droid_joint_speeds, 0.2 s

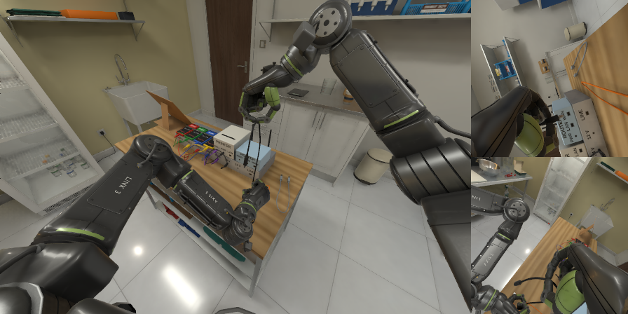R joints 97 5 -53 66 97 -92 -6, 474 76 438, -18 5 -98, 26 97 1, 0, tips 18 35 107, 21 48 108, 6 45 64, -10 43 57, -22 42 52. L joints 87 21 -127 118 -9 -89 49, 509 69 149, 82 46 -35, -52 85 -10, 2, tips 17 -33 106, 18 -57 108, 6 -43 74, -10 -40 66, -21 -39 59. Torso joints 468. Base. Head 16 39. Camera 107 24 627, 75 21 -63, 27 -96 0

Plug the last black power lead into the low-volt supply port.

[0.00, 0.00, 0.00, 0.00, 0.00, 0.00, 0.00, 0.99, 0.000, 0.000, 0.000, 0.000, 0.000, 0.000, 0.000, 0.000, 0.000, 0.000, 0.000, 0.000, 0.000, 0.000, 0.000, 0.00, 0.00, 0.00, 0.00, 0.00, 0.00, 0.00, 1.00, 0.000, 0.013, 0.001, 0.001, -0.008, -0.004, 0.000, 0.000, 0.000, 0.000, 0.000, 0.000, 0.000, 0.000, 0.000, 0.000, 0.000, 0.000, 0.00, 0.00, 0.00]
